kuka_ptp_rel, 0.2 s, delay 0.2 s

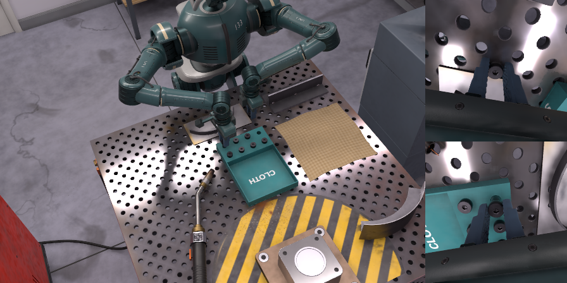R joints 109 39 -110 109 -78 79 -30, 428 -151 918, 0 -1 -100, -100 -9 1, 21. L joints 103 17 -109 120 -86 71 11, 310 19 862, -1 0 -100, 100 1 -1, 21. Torso joints 332. Base. Camera 1464 -525 2322, -59 19 -79, 40 92 -8

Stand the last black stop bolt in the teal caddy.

R: PTP_REL {A1 -0.84, A2 0.09, A3 -0.36, A4 0.13, A5 -0.90, A6 -0.88, A7 0.17}
R: GRIP(14.8)
L: PTP_REL {A1 0.02, A2 0.01, A3 0.00, A4 0.07, A5 -0.02, A6 -0.01, A7 0.06}
L: GRIP(14.8)
